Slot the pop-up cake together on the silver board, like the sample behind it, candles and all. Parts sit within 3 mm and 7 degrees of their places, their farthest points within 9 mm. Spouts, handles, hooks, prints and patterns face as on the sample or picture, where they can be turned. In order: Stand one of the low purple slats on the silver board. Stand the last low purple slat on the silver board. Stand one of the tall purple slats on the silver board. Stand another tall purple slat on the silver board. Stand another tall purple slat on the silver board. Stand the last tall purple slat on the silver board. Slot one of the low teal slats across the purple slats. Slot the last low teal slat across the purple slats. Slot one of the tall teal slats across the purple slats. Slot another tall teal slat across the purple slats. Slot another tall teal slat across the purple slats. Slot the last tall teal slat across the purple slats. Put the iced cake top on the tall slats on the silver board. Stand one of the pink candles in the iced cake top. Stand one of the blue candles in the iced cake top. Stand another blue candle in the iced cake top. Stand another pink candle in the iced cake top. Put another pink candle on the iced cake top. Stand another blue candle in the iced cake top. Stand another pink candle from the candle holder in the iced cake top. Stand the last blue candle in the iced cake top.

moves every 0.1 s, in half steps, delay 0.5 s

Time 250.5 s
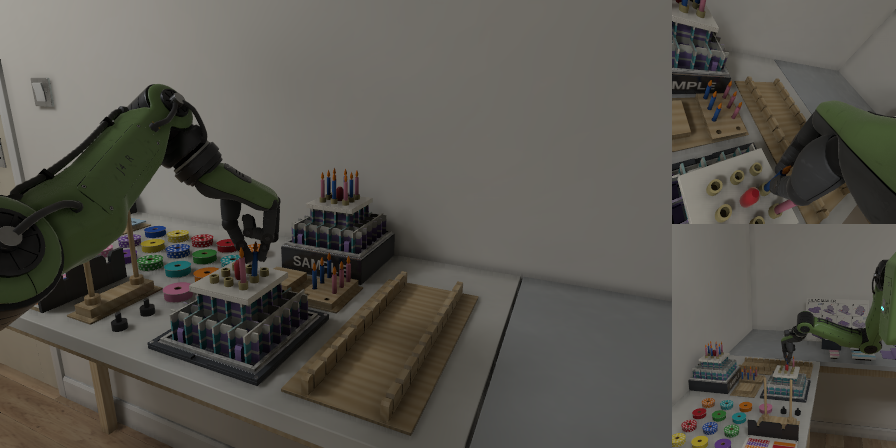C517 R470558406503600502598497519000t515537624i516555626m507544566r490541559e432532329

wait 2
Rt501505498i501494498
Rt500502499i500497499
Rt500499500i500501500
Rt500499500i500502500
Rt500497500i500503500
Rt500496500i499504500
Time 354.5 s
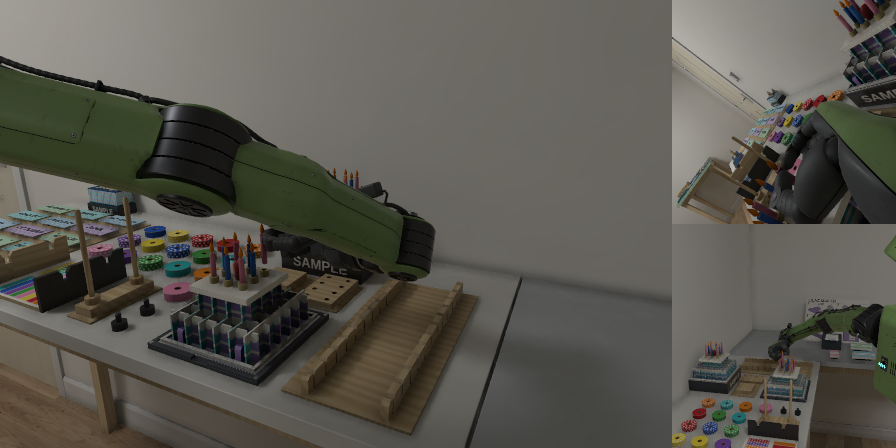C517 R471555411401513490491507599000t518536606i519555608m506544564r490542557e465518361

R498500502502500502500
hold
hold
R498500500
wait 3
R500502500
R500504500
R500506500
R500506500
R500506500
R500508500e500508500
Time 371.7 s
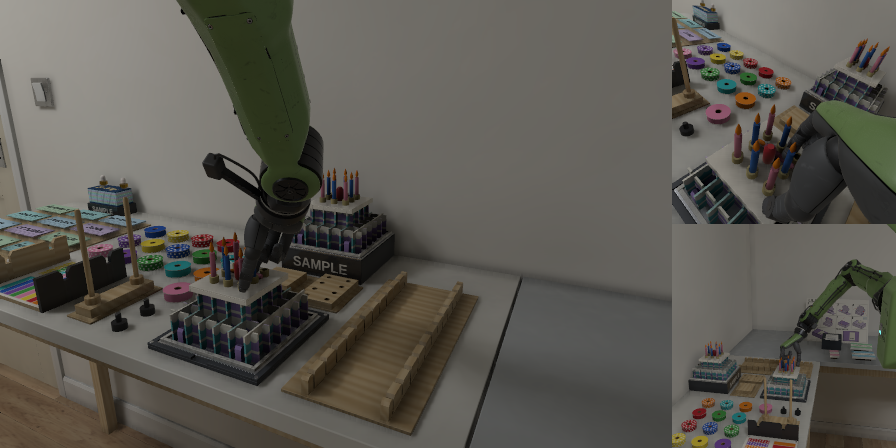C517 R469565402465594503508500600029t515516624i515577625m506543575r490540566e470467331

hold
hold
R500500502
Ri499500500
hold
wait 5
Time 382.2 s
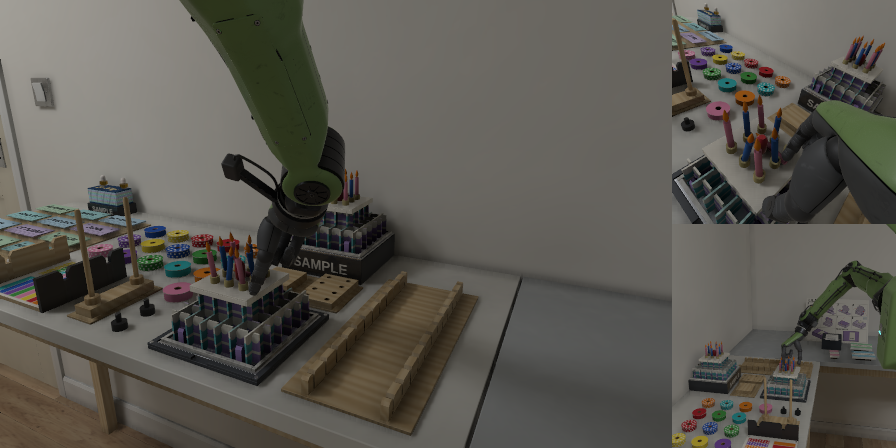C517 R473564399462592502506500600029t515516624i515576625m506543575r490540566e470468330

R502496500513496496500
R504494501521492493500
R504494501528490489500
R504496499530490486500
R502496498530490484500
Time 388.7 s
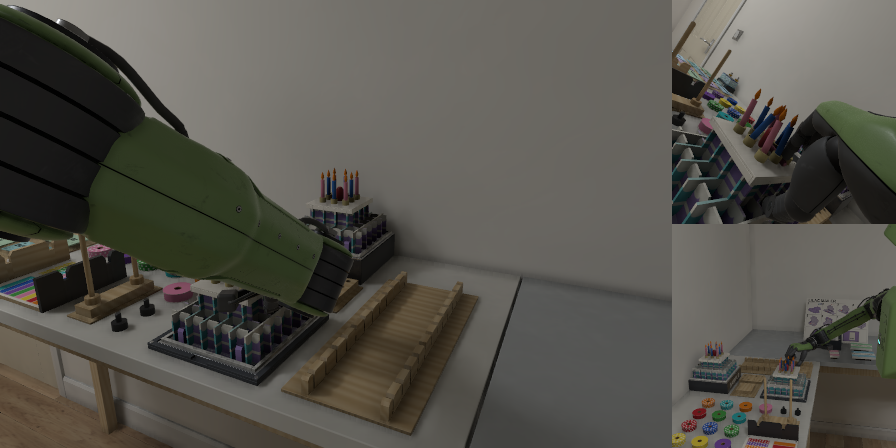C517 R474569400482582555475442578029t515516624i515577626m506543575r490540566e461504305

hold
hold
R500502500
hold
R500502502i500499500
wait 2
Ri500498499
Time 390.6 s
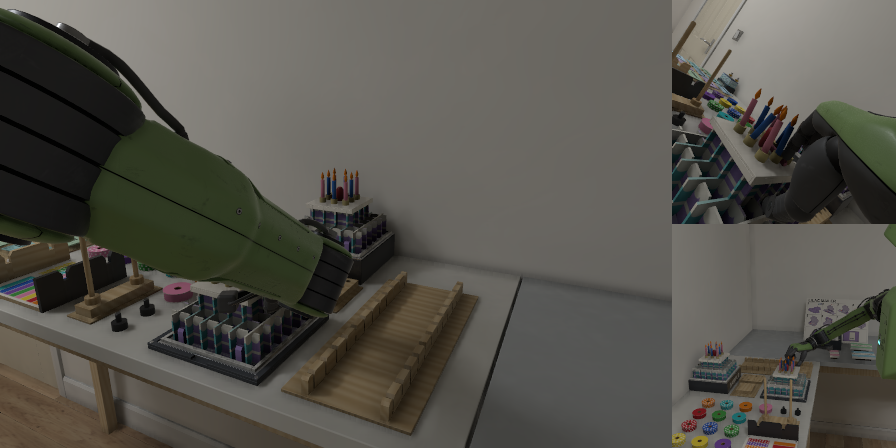C517 R474569401482582555475442578029t515516624i515577625m506543575r490540566e461505305

hold
Ri500496499
hold
hold
hold
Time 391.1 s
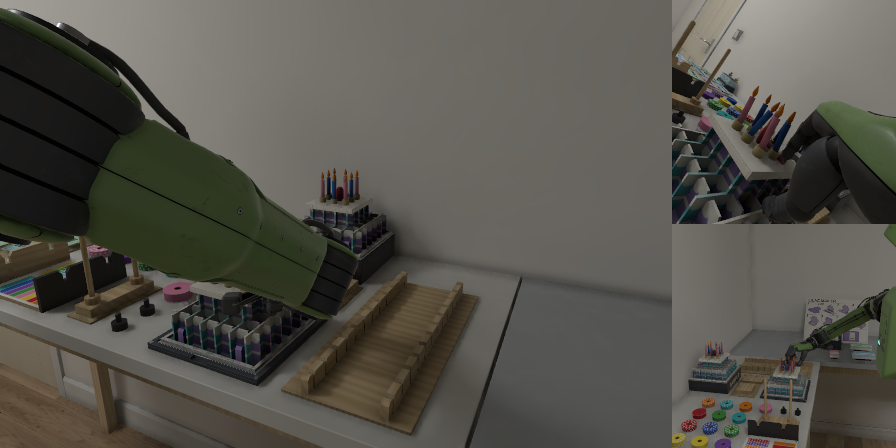C517 R475569400482582555475442578029t515516624i515578626m506543575r490540566e461505305

hold
hold
hold
hold
Ri501498500
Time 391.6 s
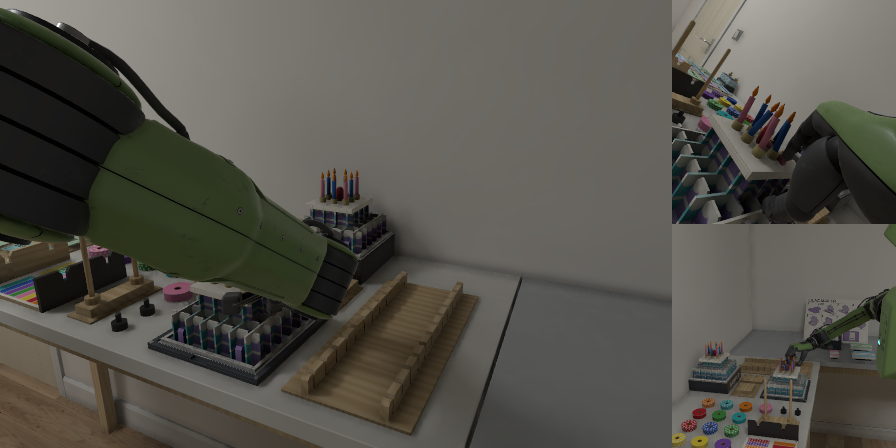C517 R475569400482582555475442578029t515516624i514577625m506543575r490540566e461505305

hold
hold
Ri501498501
hold
hold
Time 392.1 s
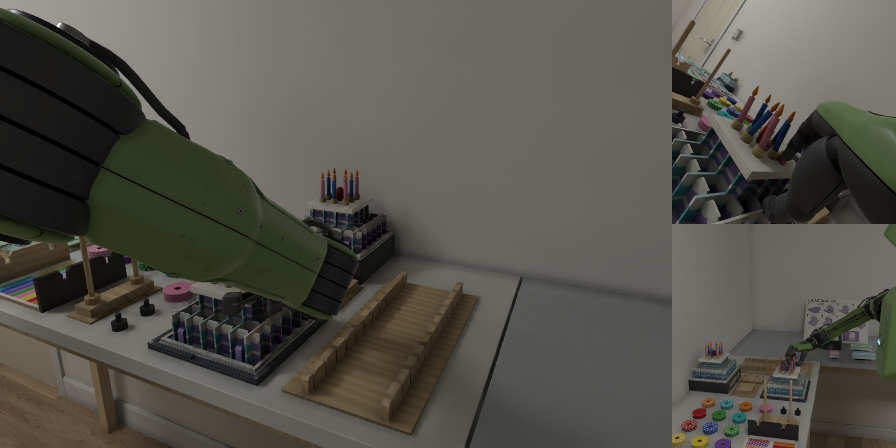C517 R475569400482582555475442578029t515516624i514577625m506543575r490540566e461505305

R502500500
R504500499
R506502499i500497499
R506502497
R506500497
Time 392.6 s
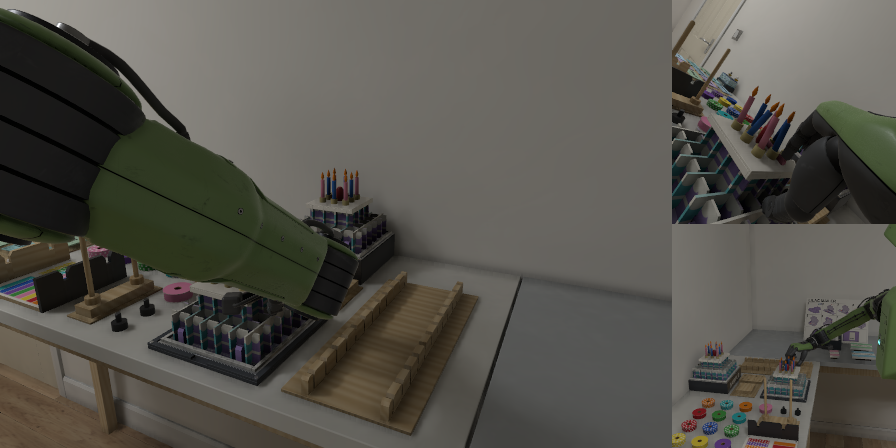C517 R475569400482582555475442578029t515516624i515577626m506543575r490540566e461505305

R507498495
hold
hold
Ri500499500
R498494500500498500500
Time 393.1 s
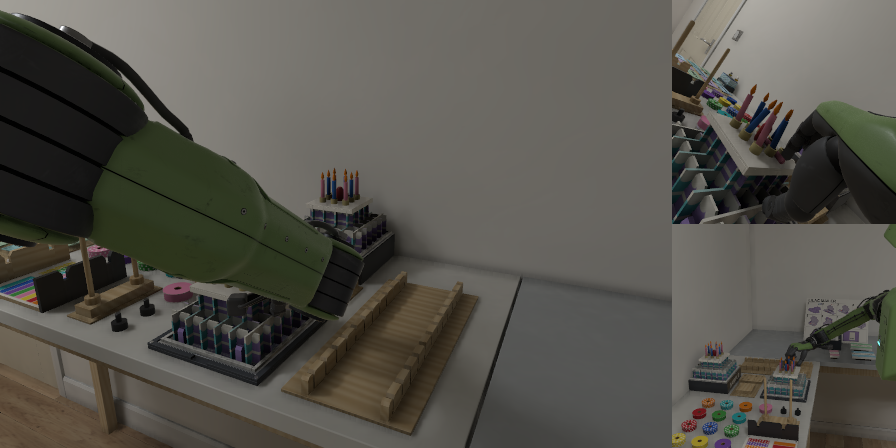C517 R477570399481582555475442578029t515516624i515577625m506543575r490540566e461505305

R496490499500496502500
R492490501i500501500
R489494505500498500500
R487500506
R489504507500500500500
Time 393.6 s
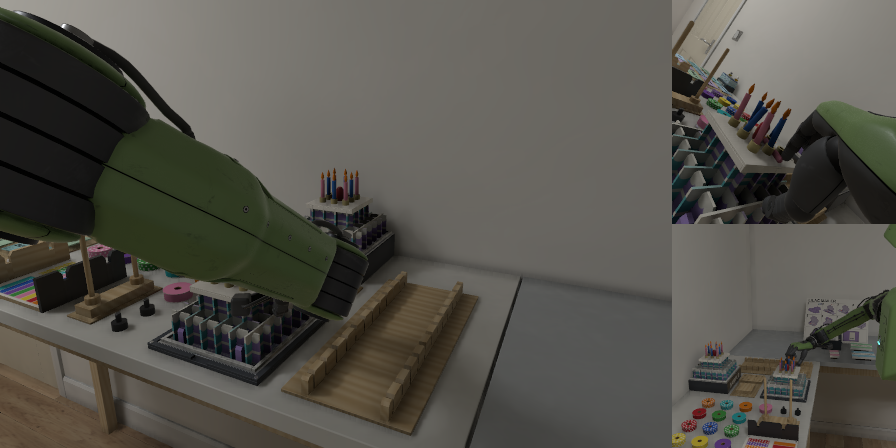C517 R477569399481582555475442578028t515516624i515576625m506543575r490540566e462505305

R494504503
hold
hold
hold
hold
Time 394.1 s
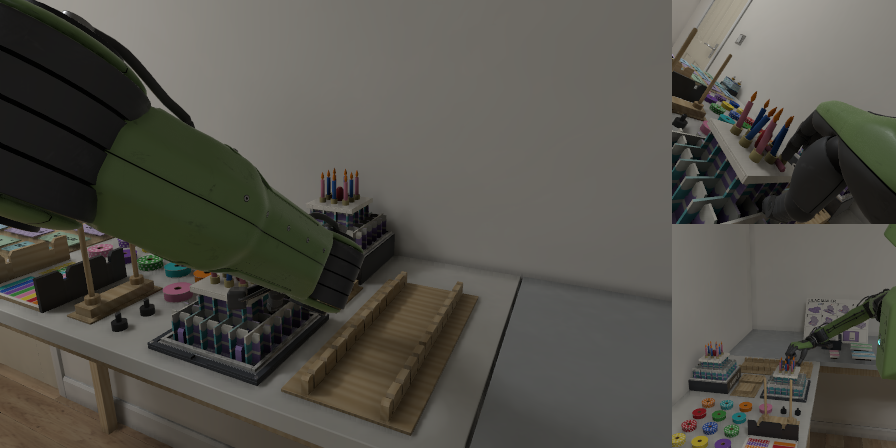C517 R475568400479581554474442577029t515516624i515577625m506543575r490540566e462504306

R500504500
R500508500e500506500
hold
hold
hold
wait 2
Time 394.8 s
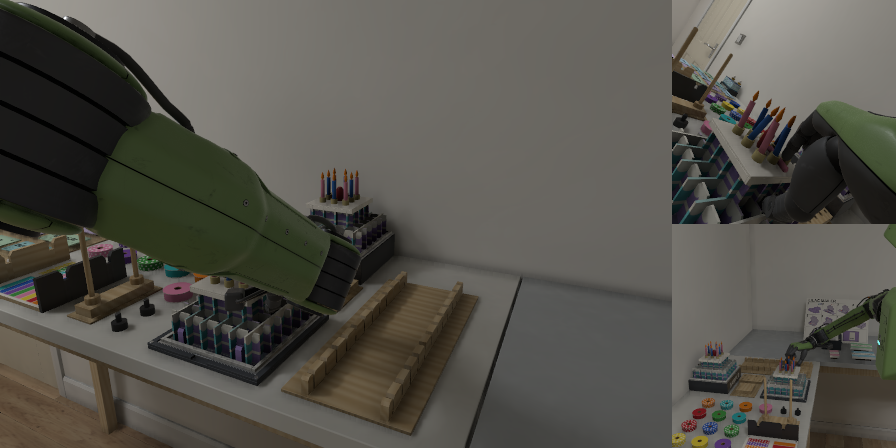C517 R474569400480581554474442577029t515516624i515577625m506543575r490540566e462504306

hold
hold
Ri500498500
hold
hold
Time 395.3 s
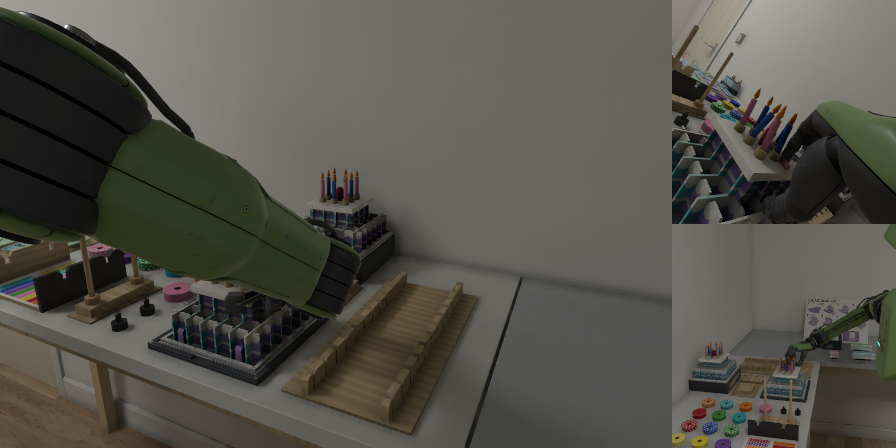C517 R475569400479581554474442577029t515516624i515578625m506543575r490540566e462505306

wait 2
R502502500
R504502499
R506502497
R509502495i501497501
R508502497500500500500
R508500497
R506500497i500495500
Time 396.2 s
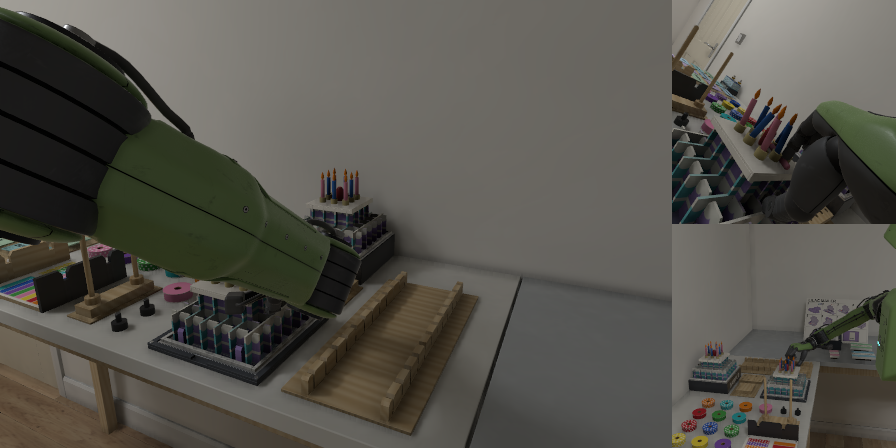C517 R475569400480581554474442577029t515516624i515578625m506543575r490540566e462505306

R506502497i500495499
R504502497
Ri500496499
hold
R500500500i500496499
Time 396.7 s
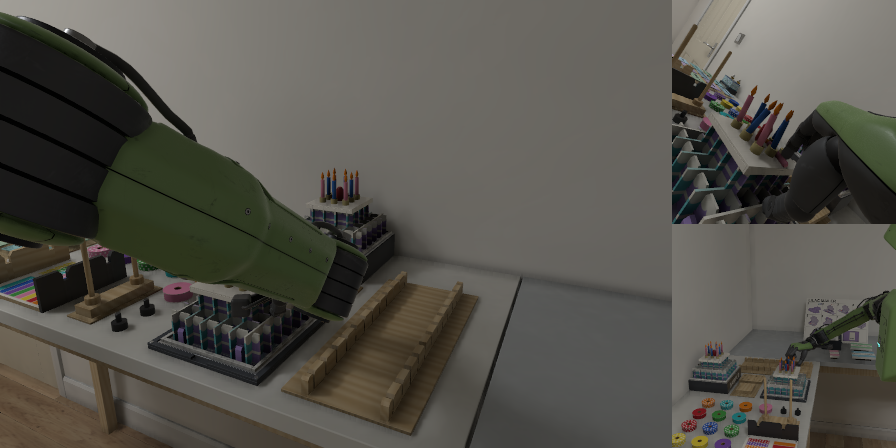C517 R476569399480581555474442577030t515516624i516579626m506543575r490540566e462505306

hold
R500490500e500488500
R500476500e500472500
R498458500i500498500e502460502
R498446500i500502501e502450502
R498444500i500503501e502448502
R498448498e502452502
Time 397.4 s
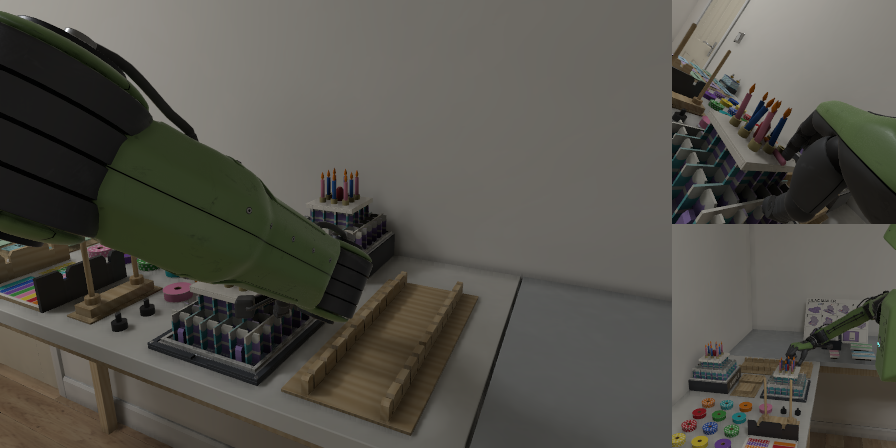C517 R477570398480581555474442577029t515516624i515577625m506543575r490540566e462505306

R498452498i500501500e500452500
R498454498e500454500
R498462500e498458498
R498478500e496474498
R498494500500502500500e498492498
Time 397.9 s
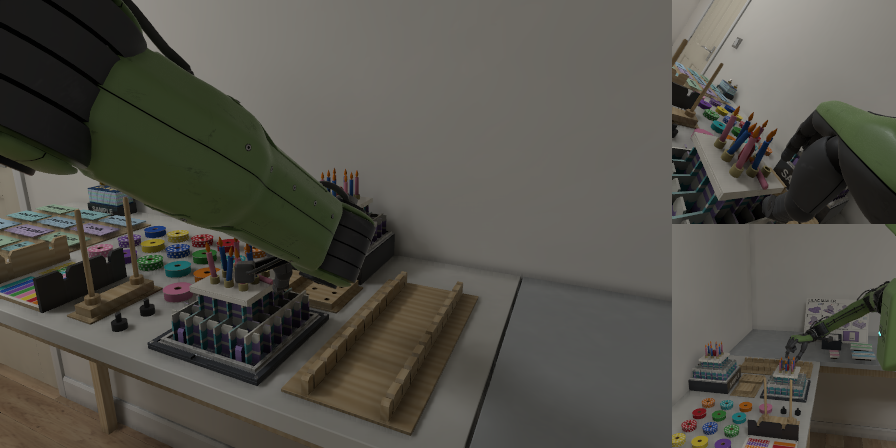C517 R478559398479581554474442577028t515516624i515576626m506543575r490540566e462495306

hold
hold
hold
R500504512490510503500t500502500i500497500
R501510522477520505500t500510500i500489500
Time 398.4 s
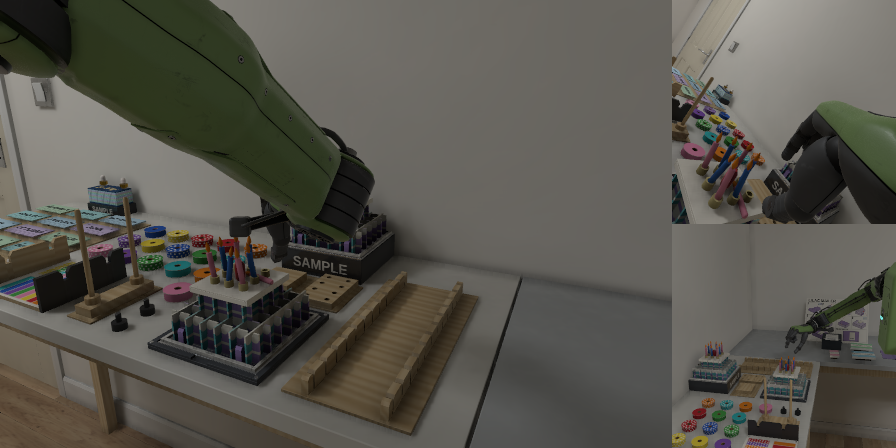C517 R477549398480581554474442577029t515516624i515577626m506543575r490540566e462485306

R501514526473526505500t500512500i500487500
R501514526473526505500t500511500i500493500
R501512522475528505500t500504500i500495500
R499510520477530503500t500499500
R498510518479530503500t500506498i501490497m500500499
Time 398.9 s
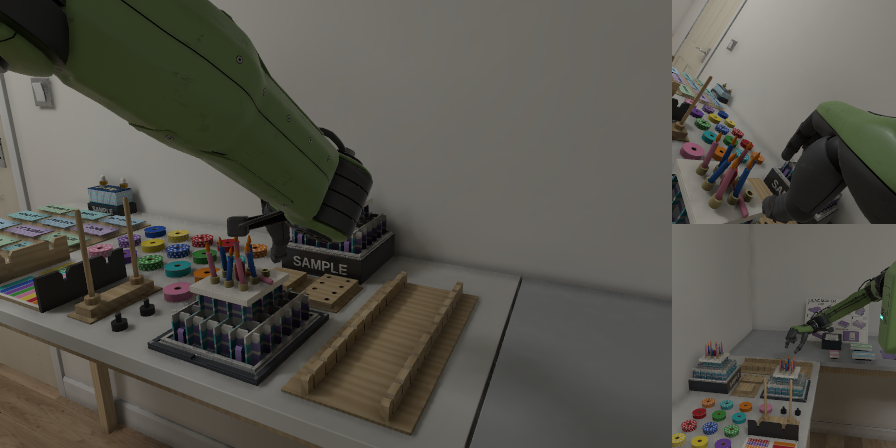C517 R478550399481583553477444579028t515517624i515576626m506543575r490540566e462484306

R496508514482532502500t500502500i500499500
R496506512482532500500i500502500
R495504509482534500500
R493502507486534498500m500500501
R494500503488534496500
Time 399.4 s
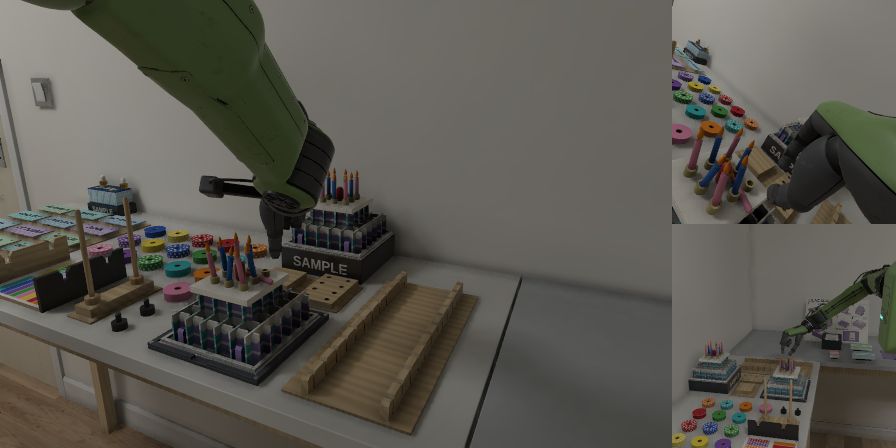C517 R478553404488592536500463593010t515528625i515564626m506543575r490540566e465476310

R492498499490536497500
R490494497490536497500
R491496493492534497500
R491502493492530501500
R495516495489518509500
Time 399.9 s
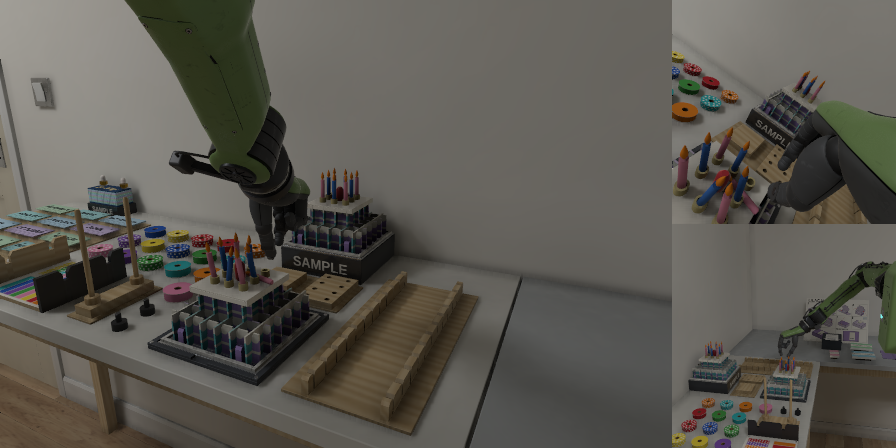C517 R477555407496597524529478593007t515530625i516562625m506543574r490540566e467468315

R500526500486504514500
R502522502490498513500
hold
hold
hold
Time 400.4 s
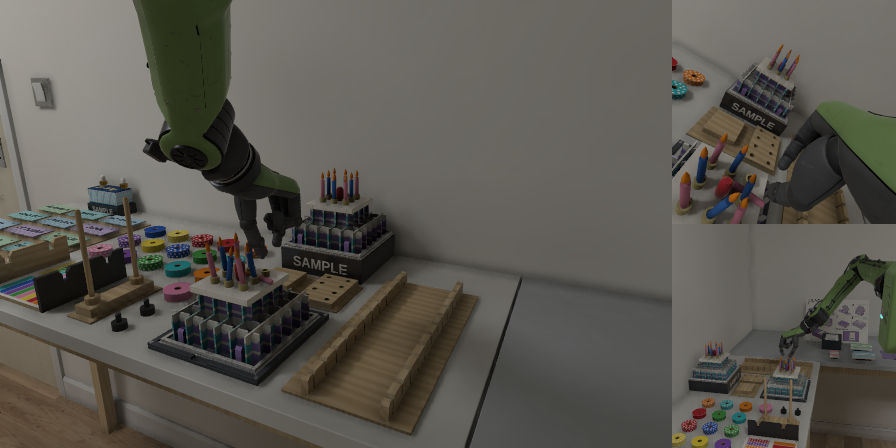C517 R475555405504599516555485582008t515530625i516563625m506543575r490540566e469460324

hold
R500504502498504500500
R500506500496508499500
hold
R498502500500504498500
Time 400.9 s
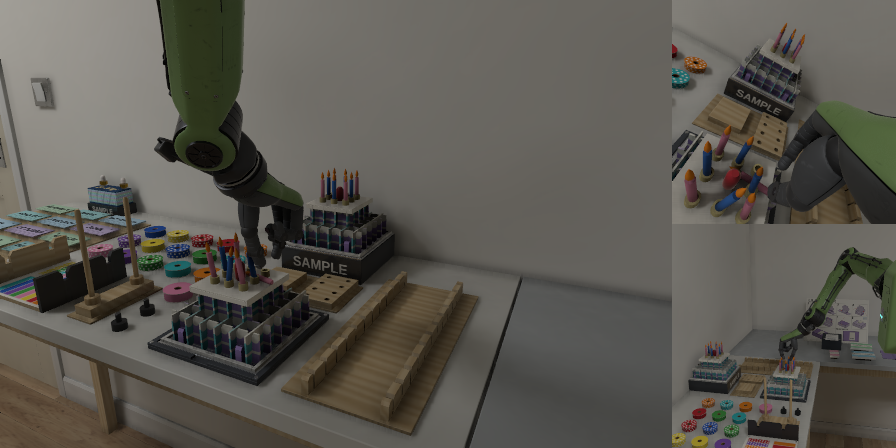C517 R475558405496599510558494582008t515530625i516563625m506543575r490540566e470455334

R500500500500502500500
hold
hold
hold
R498510500e500512498
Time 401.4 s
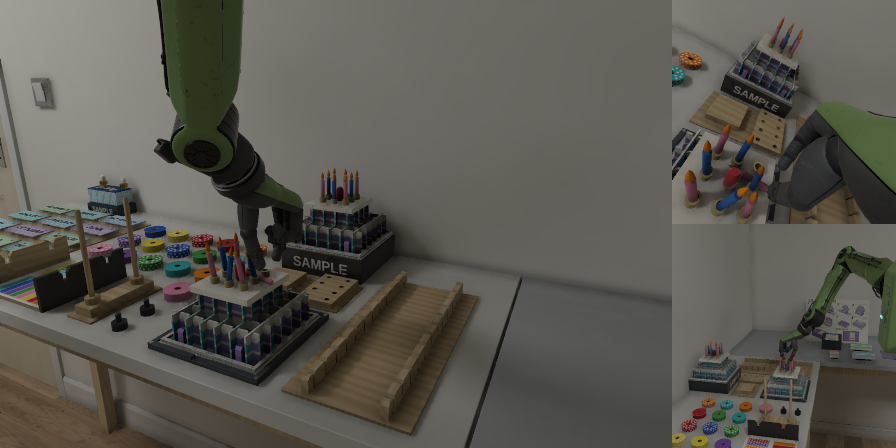C517 R475559404497600508560495580008t515530625i516563625m506543575r490540566e470453338

R498524500e500528498
R500536500e500538498
R502534502e500534500
R500518502e500520500
Re500506500
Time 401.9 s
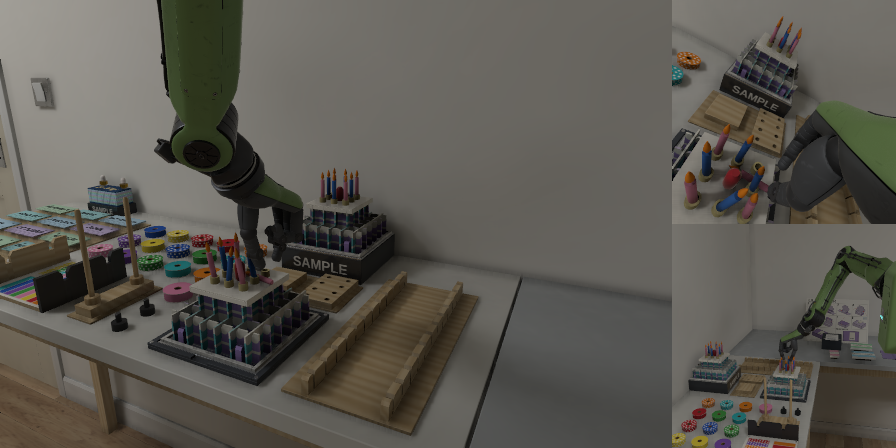C517 R475559404497600508561495579008t515530625i516563625m506543575r490540566e470453338

R498502498
hold
hold
hold
hold
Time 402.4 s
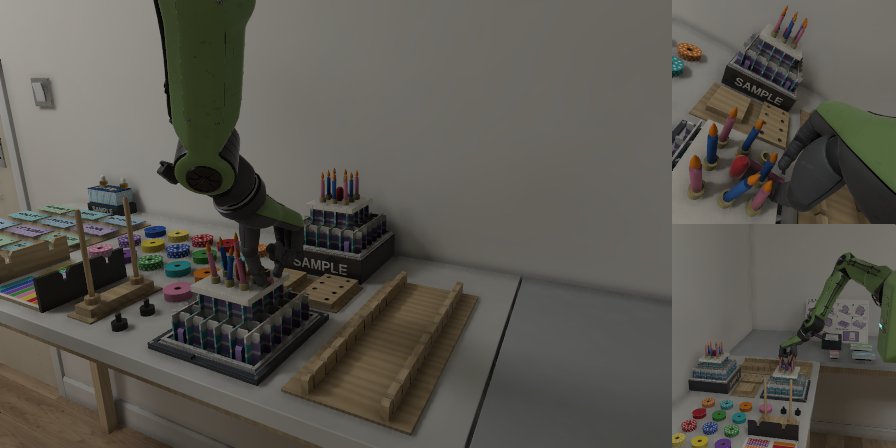C517 R475566405497600509561495579007t515531624i516563625m506543575r490540566e470460339

hold
hold
hold
hold
Rt501498500
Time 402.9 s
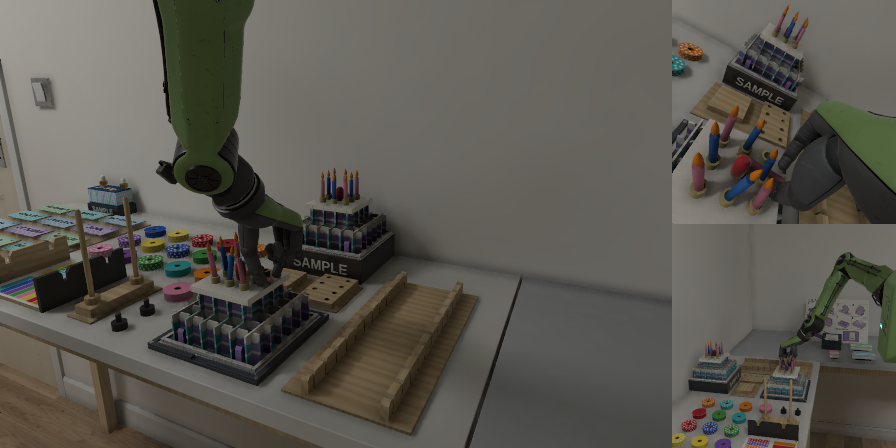C517 R475566405497600508561496579006t515532624i516563625m506543575r490540566e470460339

hold
Rt501498501
R500500498
R500498498502498498500t501498501
hold
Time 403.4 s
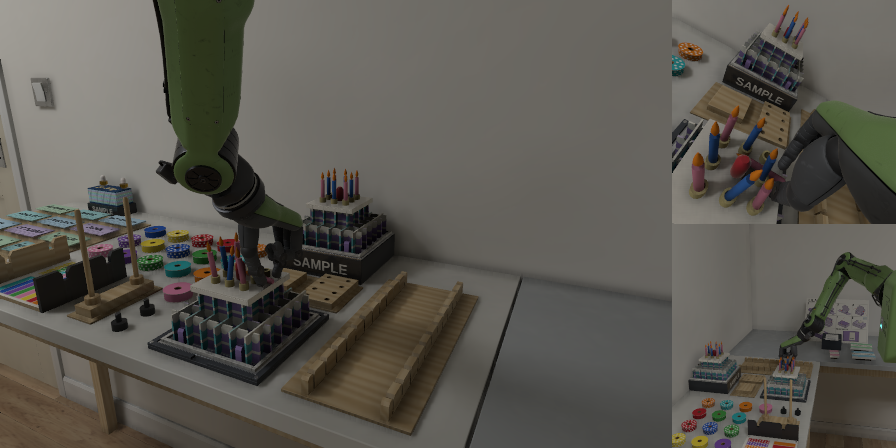C517 R475566405497600508561496579006t515532624i516563625m506543575r490540566e470459339

hold
hold
hold
Rt499500500
Rt499505500i500496500
Rt499506500
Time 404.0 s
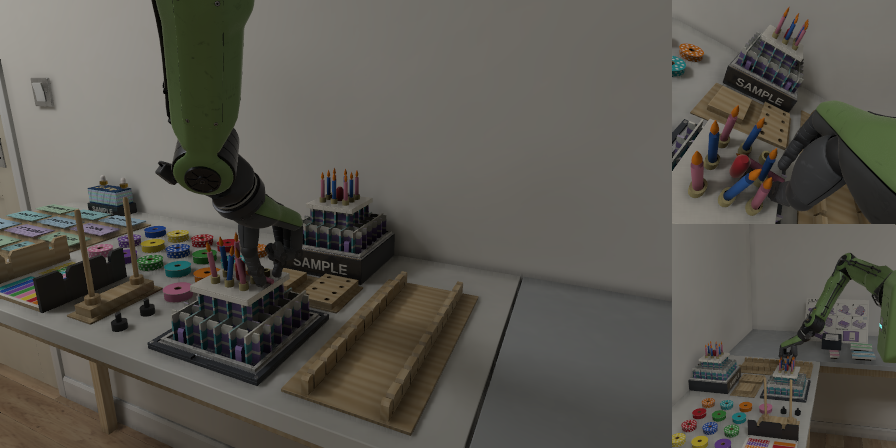C517 R475566404497600509560495580007t516531625i516563625m506543575r490540566e470460337

Rt499506499i500496500
Rt500506499i501496500
Rt500505500i500496500
Ri500496500
Rt500499500i500499500
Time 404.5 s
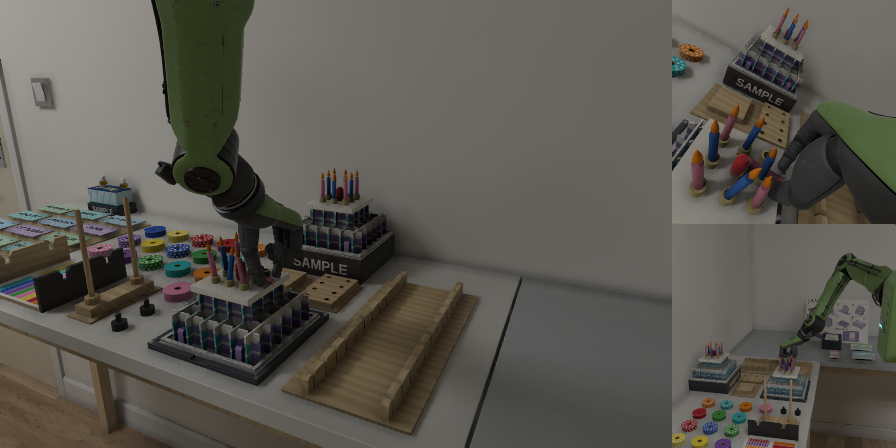C517 R475566404497600509560495580004t515533625i516561625m506543575r490540566e470460337

Rt501503498i501496498m500500498r500500499
Rm500500497r500500497
Rt500505499i500496499m500500497
Ri500497500m500500497r500500497
Rm500500497r500501498
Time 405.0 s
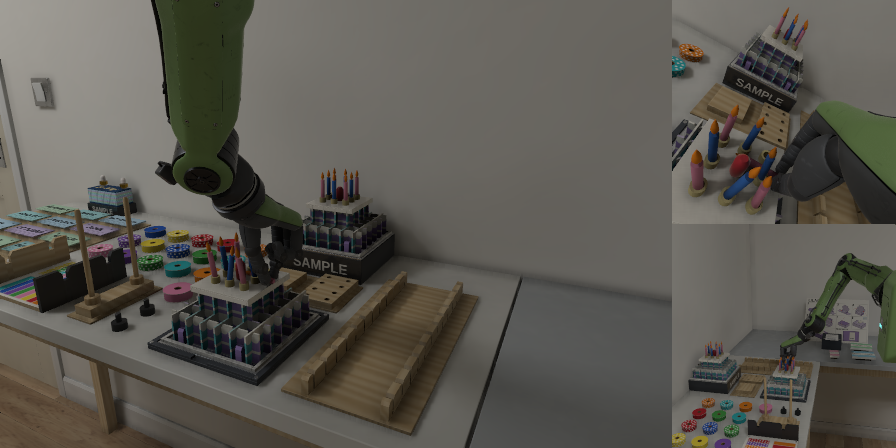C517 R475565404497600509560495580000t515539625i516556626m506543575r490540566e470460337

Rm500500497r500501498
hold
hold
R500500500
hold
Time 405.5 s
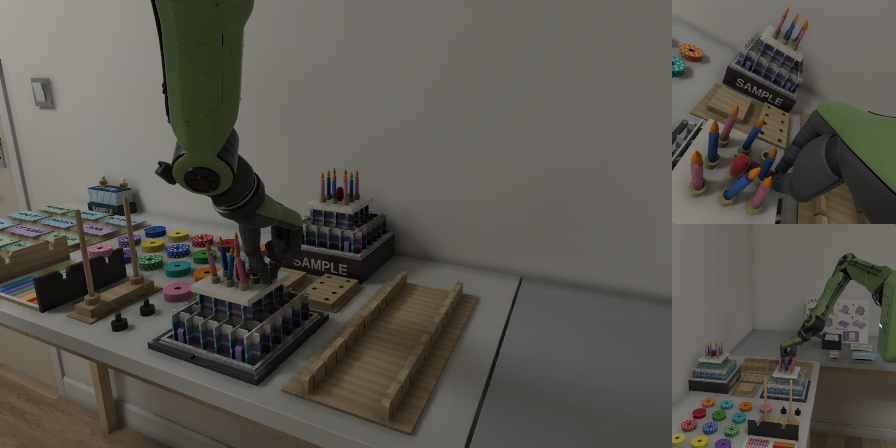C517 R475565404497600509560494580000t515540624i516555625m506544571r490540562e470460337

hold
Ri501496499
hold
hold
hold
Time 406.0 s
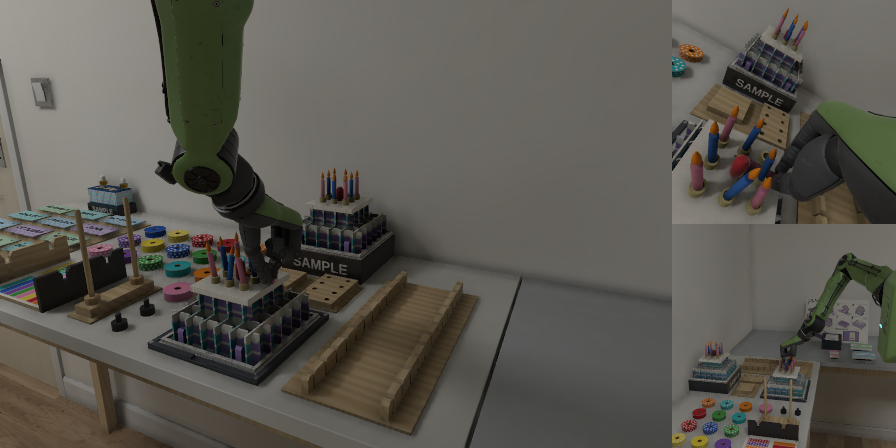C517 R475565404497600509560494580000t515540624i516555626m507544568r490541561e470460337

hold
hold
hold
hold
R502500498
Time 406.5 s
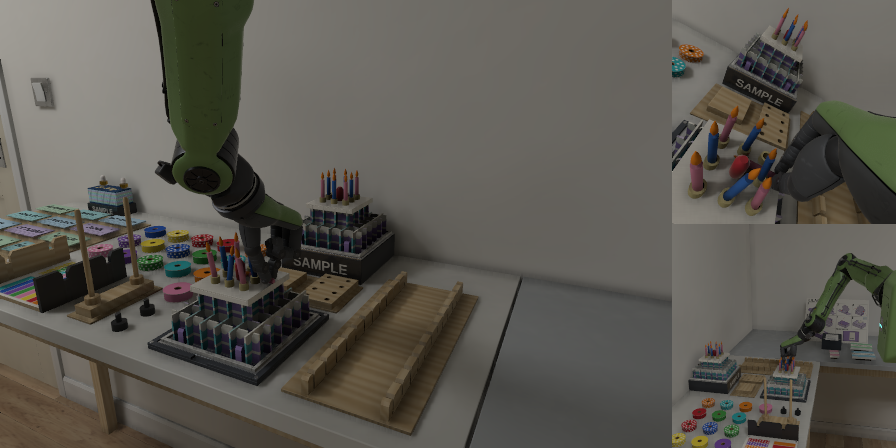C517 R475565404497600509560494580000t515540624i517554626m507544568r490541561e470460337

R504500497502500500500
R506500497
R506500497
R504500499500500498500
hold
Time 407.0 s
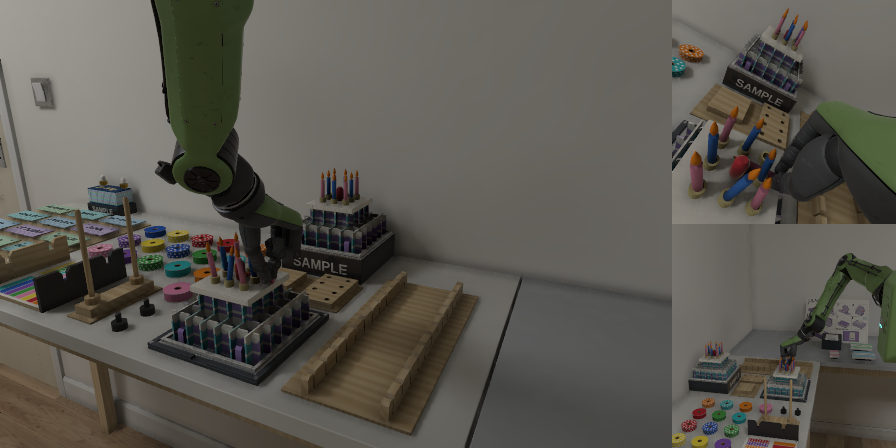C517 R475565404497600509560494580000t515540624i517554626m507544568r490541561e470460337

hold
hold
hold
hold
Rt501504499
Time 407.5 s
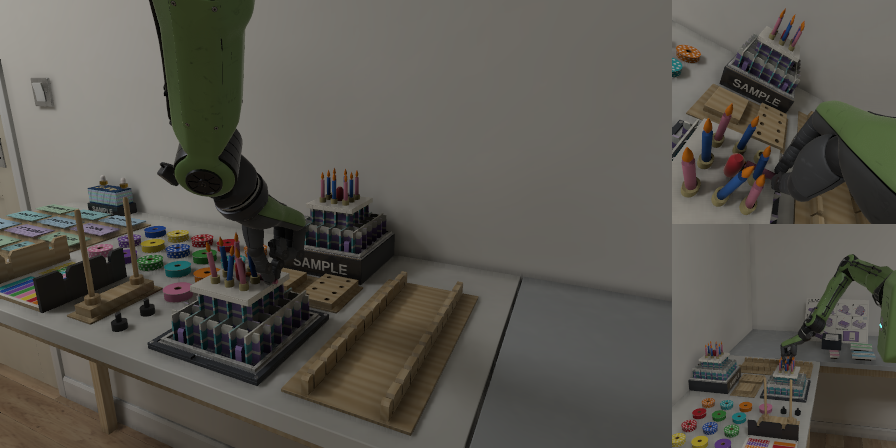C517 R476565404498599510560493579000t515540624i517554626m507544568r490541561e470462334

hold
hold
hold
hold
hold
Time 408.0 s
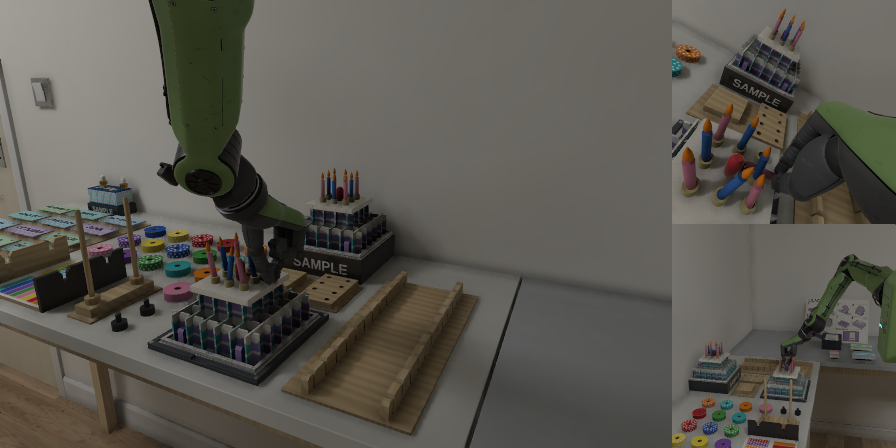C517 R476565404498599510560493579000t515540624i517554626m507544568r490541561e470462334

hold
hold
hold
hold
hold
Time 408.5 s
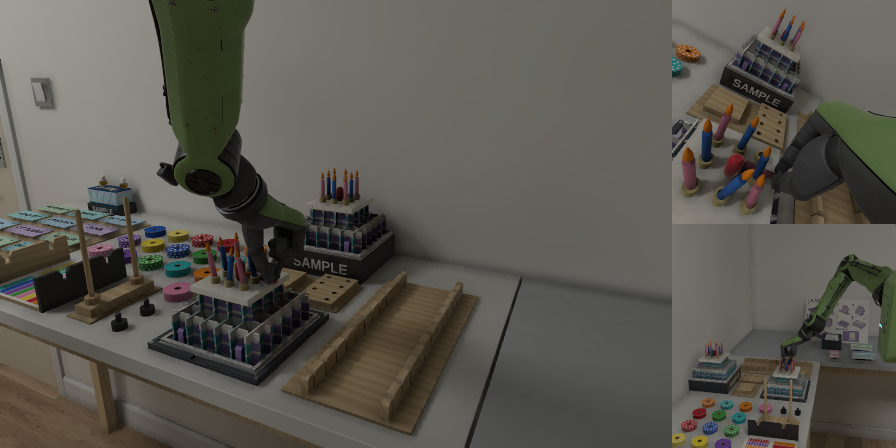C517 R476565404498599510560493579000t515541624i517554626m507544568r490541561e470462334

R498498500502500500500
R498494500504500499500
R496494501
R494494503i500497499
R493498507498500500500t500502499
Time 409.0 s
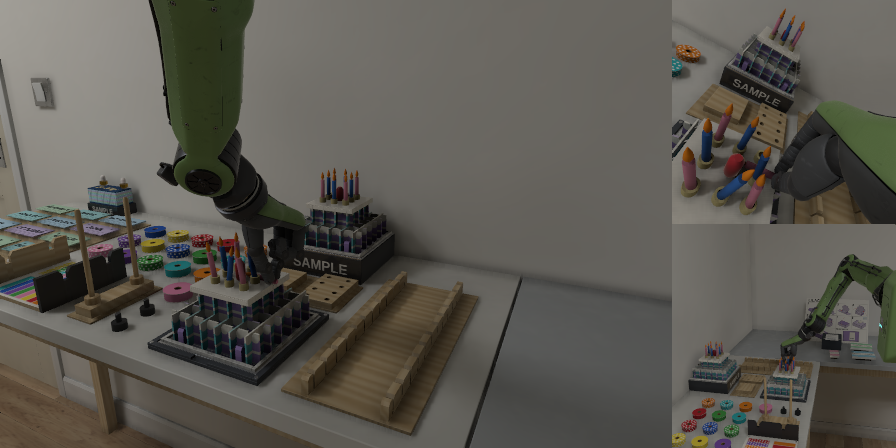C517 R476565404498599510560493579000t515541624i517554626m507544568r490541561e470462334

R493502507496500501500
R495504505
hold
hold
hold
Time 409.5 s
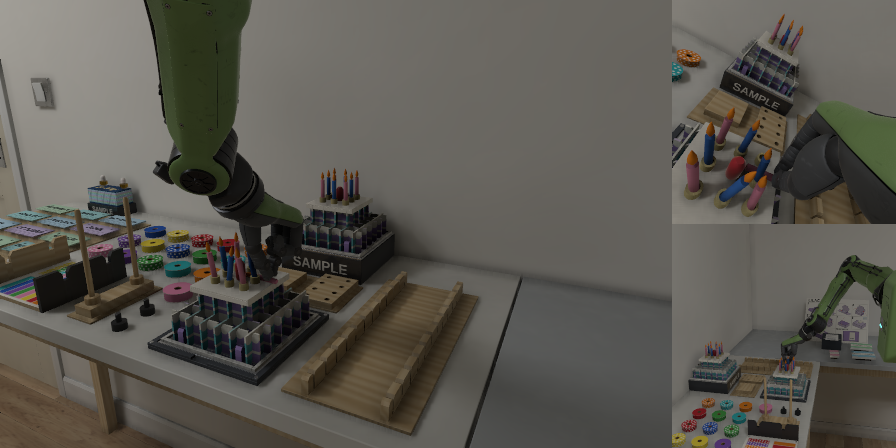C517 R475564404499599512560491579000t515542624i517553625m507544568r490541561e470462332

hold
hold
hold
hold
hold
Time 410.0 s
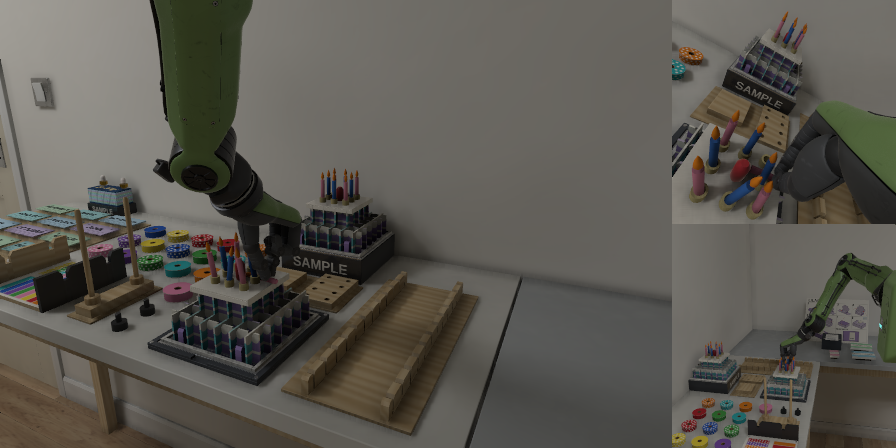C517 R475565405498599510560493579000t515541624i516553625m507544568r490541561e470460336

hold
hold
R500502500
R500506500
R500506500
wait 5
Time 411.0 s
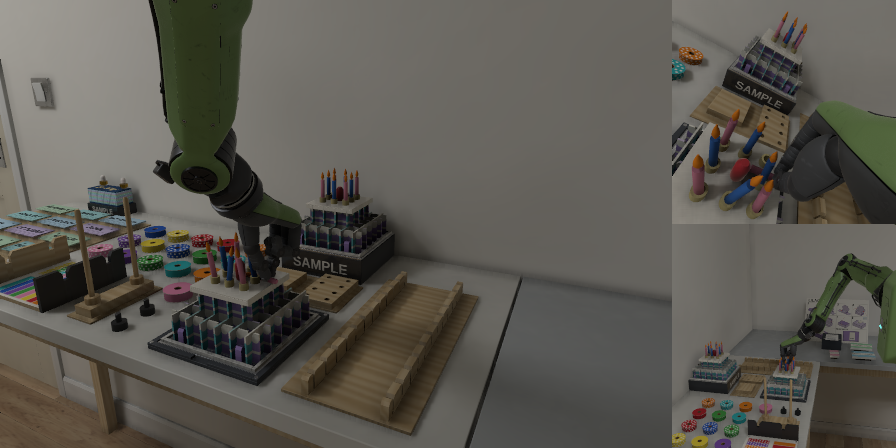C517 R475565405498599510560493579000t515542624i517552625m507544568r490541561e470461336

hold
hold
hold
hold
hold
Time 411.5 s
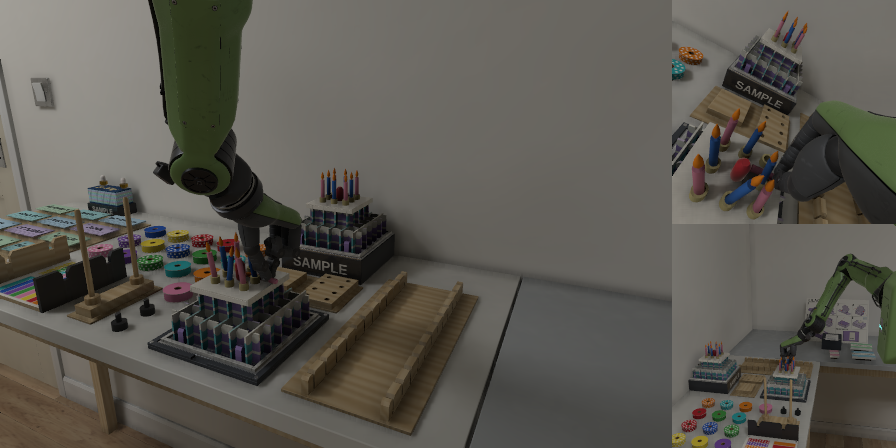C517 R475565405498599510560493579000t515542623i517552625m507544568r490541561e470461336

hold
hold
hold
R502504498
R504504497
